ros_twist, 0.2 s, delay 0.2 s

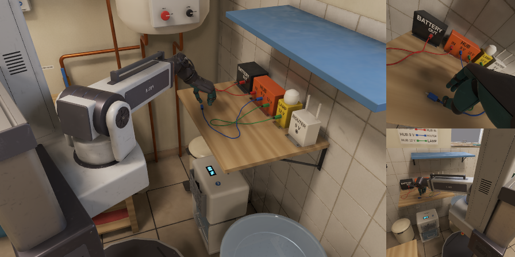R 597 188 57, 8 10 -99, 81 -58 1, 20, tips 15 30 122, 21 65 123, 4 65 123, -12 66 120, -28 67 108. Base. Camera -158 -670 722, 51 64 -58, 77 -63 -2

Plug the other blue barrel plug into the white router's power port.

twist: {linear: {x: 0.002, y: 0.001, z: -0.001}, angular: {x: 0.00, y: 0.00, z: 0.00}}
gripper: {position: 0.020}
thumb: {thumb_x: 0.000, thumb_y: 0.000, thumb_z: 0.000}
index: {index_x: 0.000, index_y: 0.000, index_z: 0.000}
middle: {middle_x: 0.000, middle_y: 0.000, middle_z: 0.000}
ring: {ring_x: 0.000, ring_y: 0.000, ring_z: 0.000}
little: {little_x: 0.000, little_y: 0.000, little_z: 0.000}
cmd_vel: {linear: {x: 0.000, y: 0.000}, angular: {z: 0.00}}
